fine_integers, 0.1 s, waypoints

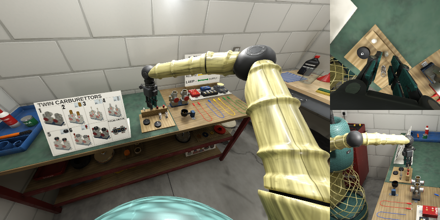R 771 134 118, 1 0 -100, 78 -63 0, 28. Camera 136 5 591, 77 4 -63, 6 -100 0
77062,13387,11820,28343,13504,92,2756

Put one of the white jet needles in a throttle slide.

76771,13556,11201,29596,10468,85,2756
